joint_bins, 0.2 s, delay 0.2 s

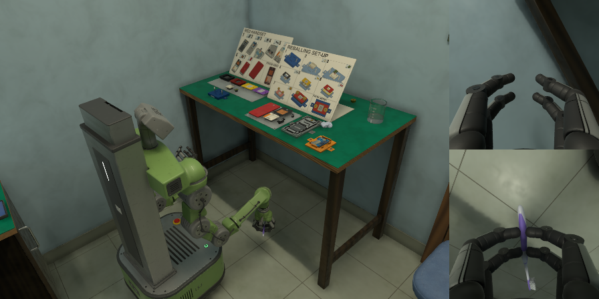R joints 6 -7 31 85 126 140 -3, 464 -234 201, 1 0 -100, -55 84 0, 5, tips 18 -11 129, 18 10 130, -18 10 130, -18 -11 130. L joints 4 -34 53 70 45 82 -45, 456 442 444, 31 89 33, 87 -12 -48, 33, tips 18 26 146, 18 -23 146, -18 -23 146, -18 23 146. Torso joints 104. Base. Camera -503 -1120 1585, 54 65 -54, 73 -68 -8

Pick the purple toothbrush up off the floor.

124 122 138 123 128 128 80 0 128 128 128 128 128 128 128 128 128 128 128 128 126 129 119 127 77 111 132 81 128 128 128 128 128 128 128 128 128 128 128 128 128 128 128 128
